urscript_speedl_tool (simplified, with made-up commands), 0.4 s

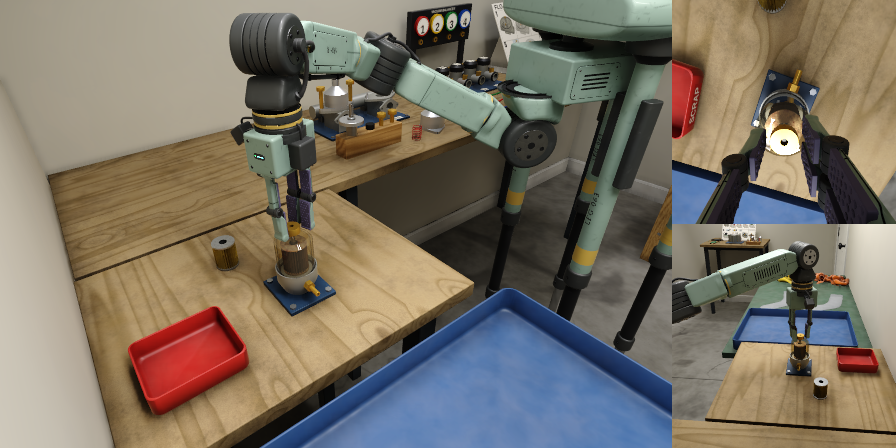R -82 329 522, 0 100 0, 58 0 82, 33. Base. Camera 463, -2 54 84, 100 5 0

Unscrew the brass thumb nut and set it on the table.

speedl(in_tool([0.001, -0.001, 0.000, 0.00, 0.00, 1.94]), a=5)
rq_move(185)
set_base([0.000, 0.000, 0.000])
